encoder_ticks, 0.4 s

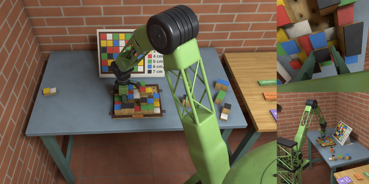R joints 0 28 119 0 33 126, 712 1 59, 0 0 -100, -81 58 0, 44. Torso joints 541. Base. Camera -2 470 1074, 52 -41 -75, -62 -79 1
2047,2362,3405,2049,2423,3478,44,541,0,0,2048

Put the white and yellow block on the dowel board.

2028,2347,3351,2048,2493,3489,44,541,0,0,2048
